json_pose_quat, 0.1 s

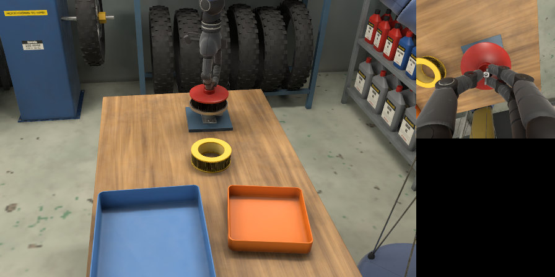R 779 -450 152, 0 0 -100, -46 -89 0, 5, tips 0 -16 177, 15 13 178, -15 11 178. Camera 1123 793 805, -22 -80 -56, -97 25 3
{"arm": {"position": [0.779, -0.450, 0.152], "rotation": [0.000, -0.972, 0.235, 0.002], "gripper": 0.005, "thumb": [0.000, -0.016, 0.177], "index": [0.015, 0.013, 0.178], "middle": [-0.015, 0.011, 0.178]}}

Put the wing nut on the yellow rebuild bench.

{"arm": {"position": [0.780, -0.451, 0.157], "rotation": [0.000, -0.983, 0.183, 0.002], "gripper": 0.000, "thumb": [0.000, -0.008, 0.174], "index": [0.015, 0.008, 0.176], "middle": [-0.015, 0.007, 0.176]}}
